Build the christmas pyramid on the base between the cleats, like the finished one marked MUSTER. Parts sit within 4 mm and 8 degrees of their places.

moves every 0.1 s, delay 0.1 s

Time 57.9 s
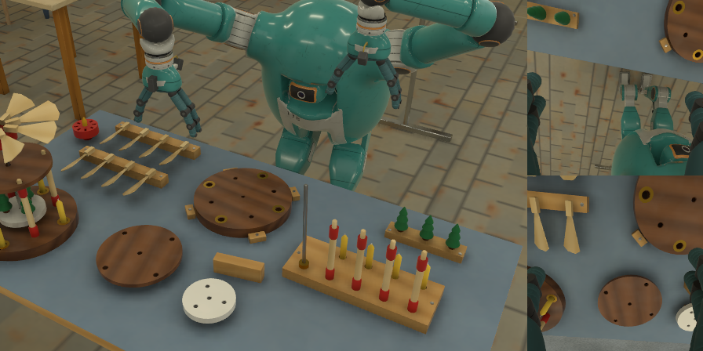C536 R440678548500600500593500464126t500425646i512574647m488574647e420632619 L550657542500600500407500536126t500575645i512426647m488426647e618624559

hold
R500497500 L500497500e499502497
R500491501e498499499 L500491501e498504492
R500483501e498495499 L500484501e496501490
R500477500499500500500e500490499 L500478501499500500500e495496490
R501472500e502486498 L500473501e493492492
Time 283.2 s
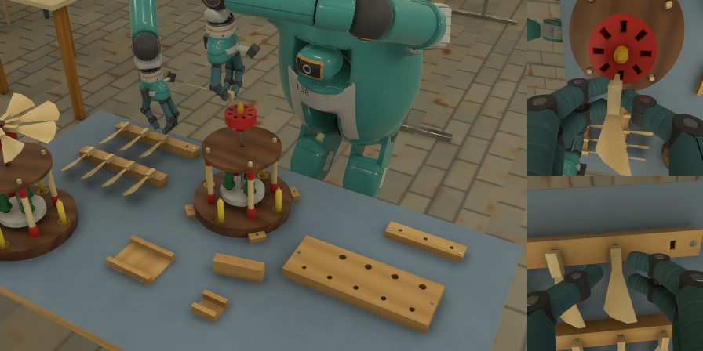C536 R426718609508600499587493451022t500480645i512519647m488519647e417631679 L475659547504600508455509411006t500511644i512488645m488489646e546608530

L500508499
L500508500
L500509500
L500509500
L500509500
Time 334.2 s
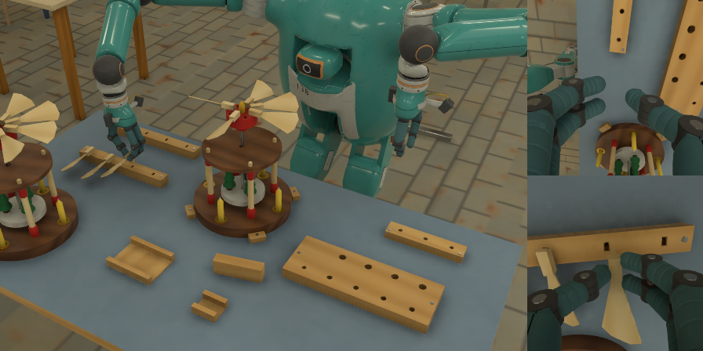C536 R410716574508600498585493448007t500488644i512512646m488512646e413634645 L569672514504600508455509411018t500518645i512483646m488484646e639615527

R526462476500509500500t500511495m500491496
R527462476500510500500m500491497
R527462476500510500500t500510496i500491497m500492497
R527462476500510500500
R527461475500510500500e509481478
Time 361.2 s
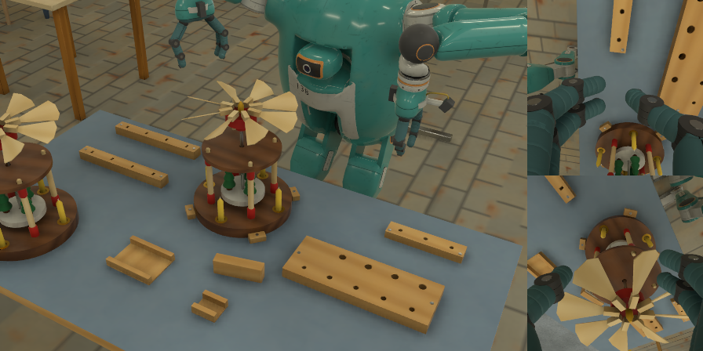C536 R458649576507599492585498552079t500451645i512548647m488547647e419608642 L569671514504600508455509411018t500518645i512483646m488484646e639615527

R479500535498496500500
R483499528499496500500
R488501520500497500500
R493500512
hold
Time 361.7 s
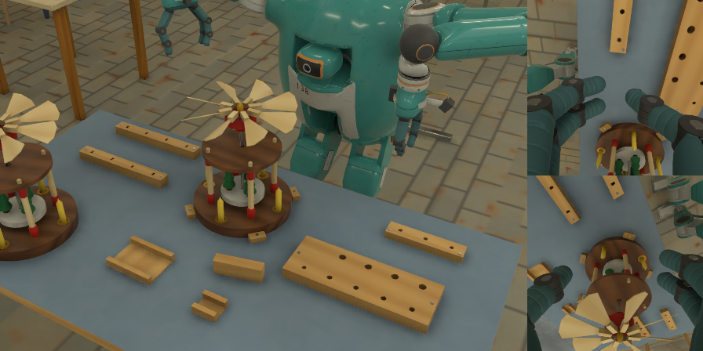C536 R449649592508599489581500558080t500451645i512548647m488548647e419611665 L569672514504600508455509411018t500518645i512483646m488484646e639615527

R500500500500500500500
hold
R500500500
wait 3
R510500495501498501500t500492500i500508500m500508500
R521500489502496502500t500487500i500513500m500513500
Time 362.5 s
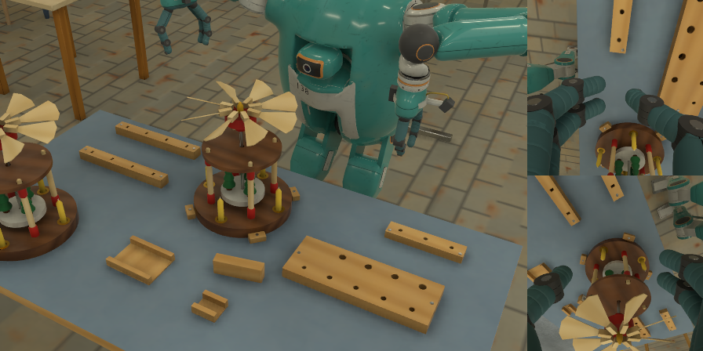C536 R449649592508599489581500558080t500451646i512548647m488548647e419611667 L569672514504600508455509411018t500518645i512483646m488484646e639615527

R531500484503494503500
R537500481504493503500e502491453
R540501480504493503500e507488449
R539502480504493504500
R533506483503494503500
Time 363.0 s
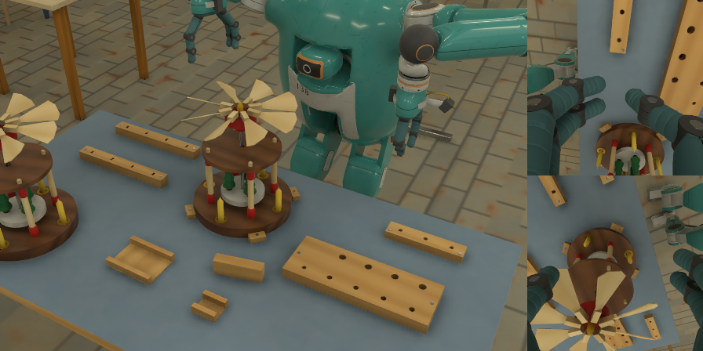C536 R468649583503600497573500568105t500439646i512560647m488560647e419607645 L569672514504600508455509411018t500518645i512483646m488484646e639615527

R525512488502496502500
R513514494501498501500
R505513498
R501508500
hold
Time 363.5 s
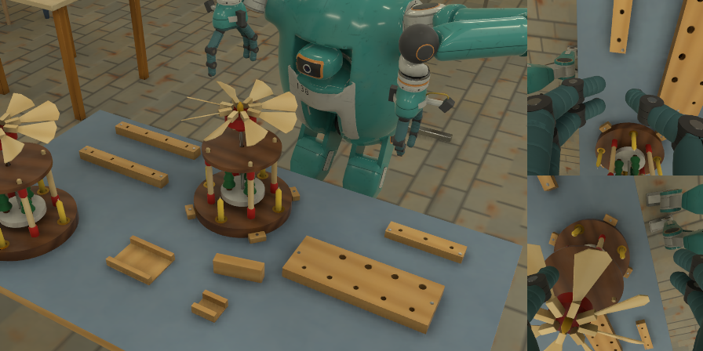C536 R477655579500600500570500572105t500438646i512560647m488560647e423607630 L569672514504600508455509411018t500518645i512483646m488484646e639615527

hold
hold
R499508501
R499516502
R500517502
R501513501e499502500
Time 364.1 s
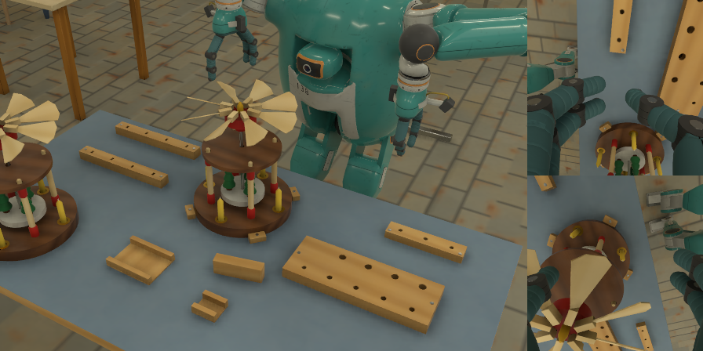C536 R476659579500600500570500572105t500438646i512560647m488560647e422608630 L569672514504600508455509411018t500518645i512483646m488484646e639615527

R502507501
R503502501
R503500502
R502500502
R502500501
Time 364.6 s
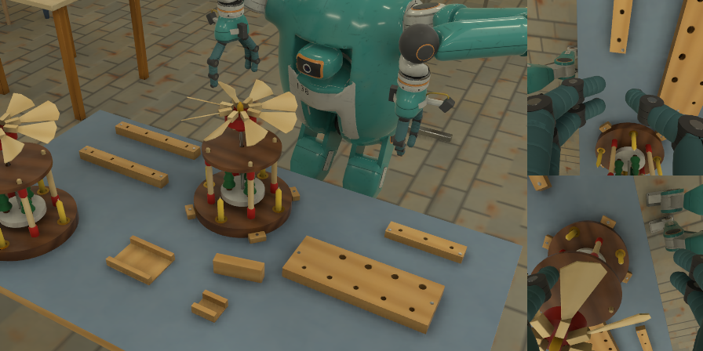C536 R477663580500600500570500572105t500438646i512560647m488560647e422609630 L569672514504600508455509411018t500518645i512483646m488484646e639615527

R502500501
R503500501
R503500501
R502500501
R502500502
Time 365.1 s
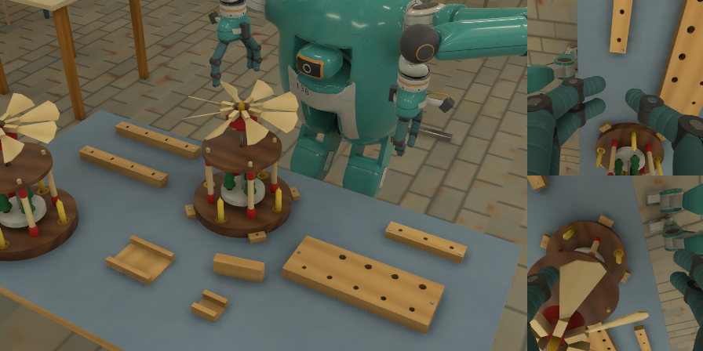C536 R479663581500600500570500572105t500438646i512560647m488560647e422609630 L569672514504600508455509411018t500518645i512483646m488484646e639615527

hold
hold
hold
hold
hold
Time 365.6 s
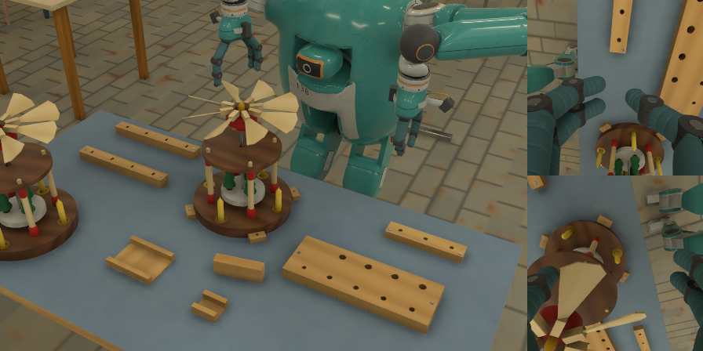C536 R479663581500600500570500572105t500438646i512560647m488560647e422609630 L569672514504600508455509411018t500518645i512483646m488484646e639615527

R501500500
R502500501
hold
hold
hold
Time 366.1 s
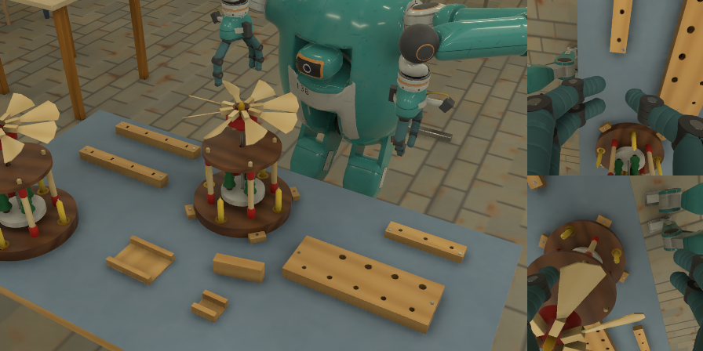C536 R480663581500600500570500572105t500438646i512560647m488560647e422609629 L569672514504600508455509411018t500518645i512483646m488484646e639615527

R501500501
hold
R502500501
hold
R501500501
hold
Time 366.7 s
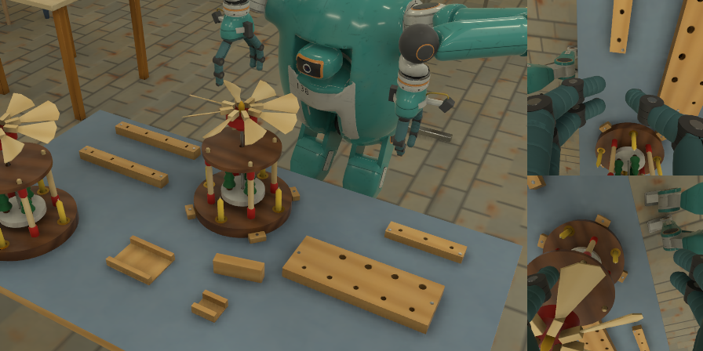C536 R480663582500600500570500572105t500438646i512560647m488560647e422608629 L569672514504600508455509411018t500518645i512483646m488484646e639615527

hold
hold
hold
R497500498
R495500497
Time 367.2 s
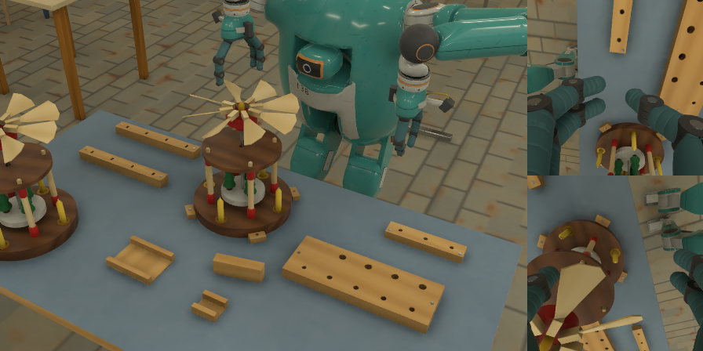C536 R480663582500600500570500572105t500438646i512560647m488560647e422608629 L569672514504600508455509411018t500518645i512483646m488484646e639615527

R494501497
R494500496
R494500496
R494499497
R496493498
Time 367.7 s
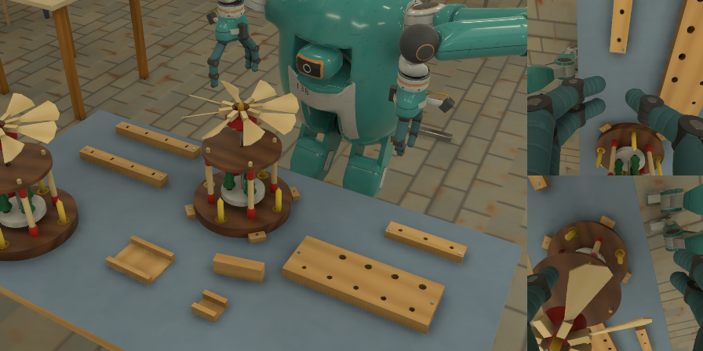C536 R477663580500600500570500572105t500438646i512560647m488560647e422609630 L569672514504600508455509411018t500518645i512483646m488484646e639615527

R496485499
R490474503499502499500
R481467509498504498500t500506500i500496500m500496500
R467475516497506497500t500513500i500488500m500488500e492497545
R457489521496507496500i500488500e491504558
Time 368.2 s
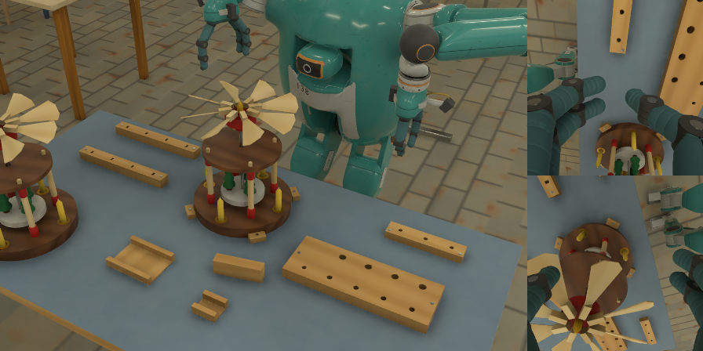C536 R470651582502600497572500569100t500441646i512559647m488558647e421607637 L569672514504600508455509411018t500518645i512483646m488484646e639615527

R455497522495508496500t500505501i500496501m500497501
R460500520496507497500t500495500i500498500m500498500
R470499514497505498500t500497500i500498500m500498500
R480500509498504498500t500500499
R490500505t500505500
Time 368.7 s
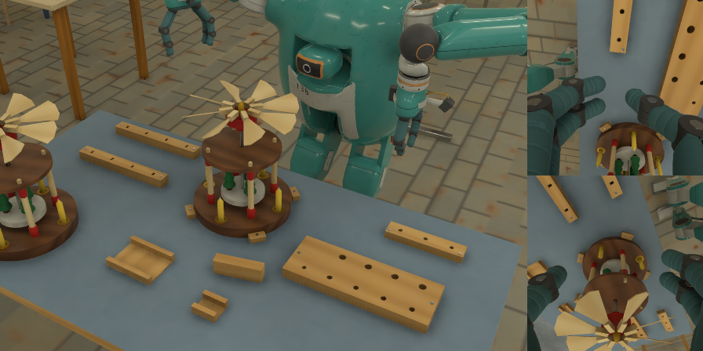C536 R450649592508599489580500559086t500446646i512549647m488549647e419611664 L569672514504600508455509411018t500518645i512483646m488484646e639615527

Rt500512500i500492500m500492500
Rt500503500i500499500m500499500
Rt500506500i500495500m500495500
Rt500497500i500503500m500503500
hold
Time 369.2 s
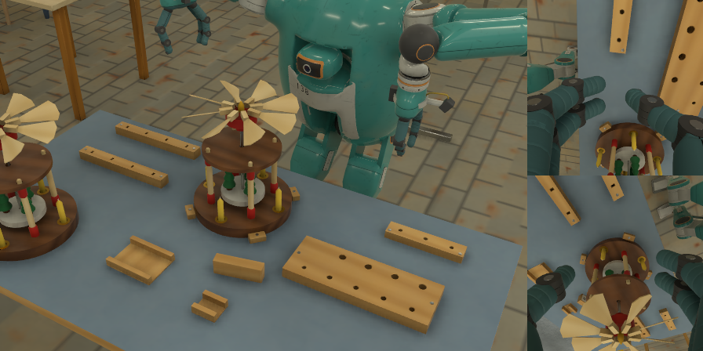C536 R449649593508599489581500558073t500454646i512545647m488545647e419611667 L569672514504600508455509411018t500518645i512483646m488484646e639615527

hold
hold
hold
hold
hold
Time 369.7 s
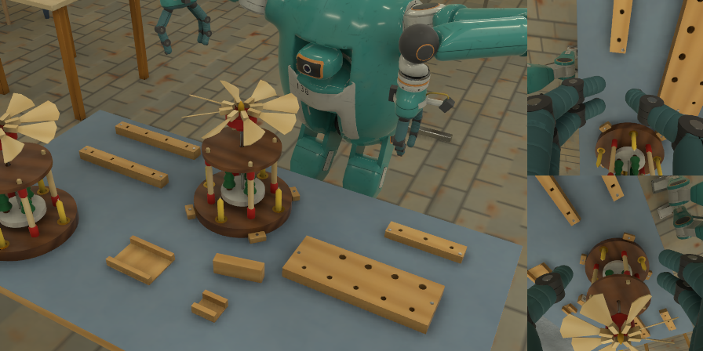C536 R449649593508599489581500559079t500452646i512547647m488548647e419611667 L569672514504600508455509411018t500518645i512483646m488484646e639615527

hold
hold
hold
hold
hold
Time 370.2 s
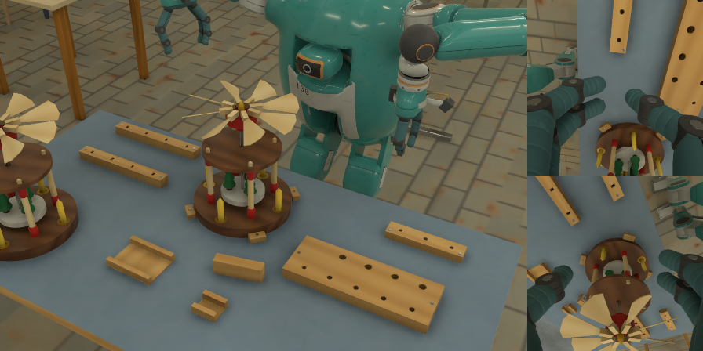C536 R449649593508599489581500559079t500452646i512547647m488548647e419611667 L569672514504600508455509411018t500518645i512483646m488484646e639615527

done
